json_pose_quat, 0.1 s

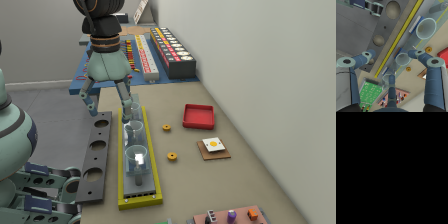R 256 -263 127, 1 -1 -100, 95 -32 1, 82, tips 0 -50 147, 42 24 146, -42 24 147. Base. Camera 142 -744 414, 41 75 -52, 88 -47 1
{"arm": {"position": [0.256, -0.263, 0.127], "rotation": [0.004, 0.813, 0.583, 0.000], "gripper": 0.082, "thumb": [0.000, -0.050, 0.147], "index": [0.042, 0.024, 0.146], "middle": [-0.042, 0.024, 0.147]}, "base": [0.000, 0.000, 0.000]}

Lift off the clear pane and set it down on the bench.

{"arm": {"position": [0.290, -0.274, 0.124], "rotation": [0.004, 0.809, 0.588, 0.001], "gripper": 0.071, "thumb": [0.000, -0.046, 0.146], "index": [0.039, 0.022, 0.146], "middle": [-0.039, 0.022, 0.146]}}
